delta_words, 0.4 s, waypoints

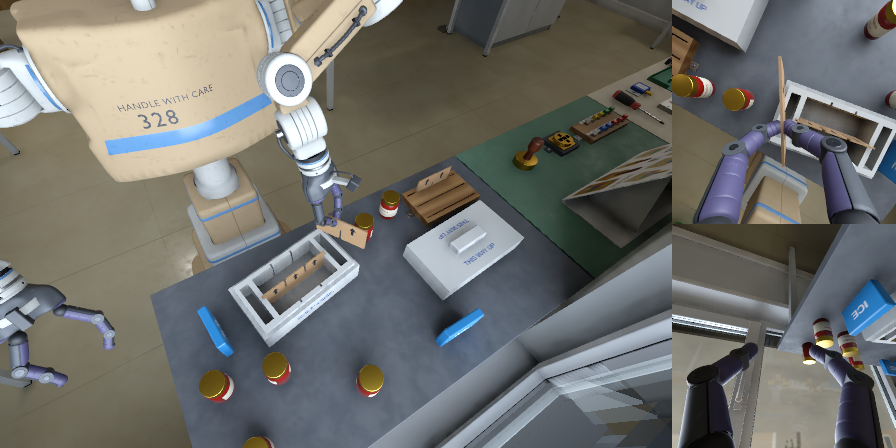R -404 567 121, 41 82 -40, 70 0 72, 60, tips 0 -39 146, 0 38 146. L 6 558 403, 24 97 -11, -45 1 -89, 0, tips 0 5 145, 0 -8 146. Base. Camera 741, 2 82 57, 100 -2 0

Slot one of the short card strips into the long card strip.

R right 0 tipaway 0 open 1t500500500i500500500 L left 112 down 14 near 74 cw 21t500477485i500535476 B500500500
